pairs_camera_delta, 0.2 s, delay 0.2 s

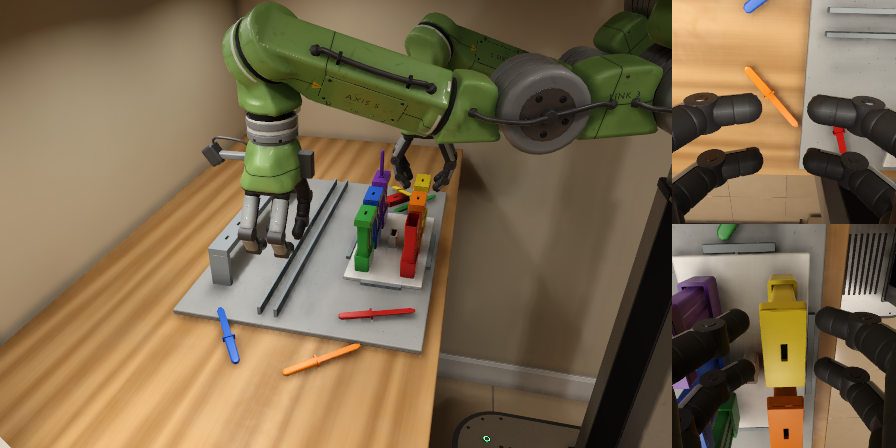R 166 -86 1023, 1 88 48, 97 11 -21, 39, tips 18 -28 146, 18 27 146, -18 28 146, -18 -28 146. L -74 28 706, 1 87 49, 24 -48 84, 24, tips 18 20 131, 18 -20 130, -18 -20 130, -18 20 131. Base. Camera 549, 0 -87 -49

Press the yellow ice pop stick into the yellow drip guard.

R: position x=+4 y=-41 z=+0 rotation rx=+0.3 ry=-2.8 rz=-1.6 grip=+1 thumb thumb_x=+0 thumb_y=+0 thumb_z=+0 index index_x=+0 index_y=+1 index_z=+0 middle middle_x=+0 middle_y=+0 middle_z=+0 ring ring_x=+0 ring_y=+0 ring_z=+0 | L: position x=+0 y=+0 z=+0 grip=+1 thumb thumb_x=+0 thumb_y=+0 thumb_z=+0 index index_x=+0 index_y=-1 index_z=+0 middle middle_x=+0 middle_y=-1 middle_z=+0 ring ring_x=+0 ring_y=+1 ring_z=-1 | base forward=+0 left=+0 turn_left=+0.0
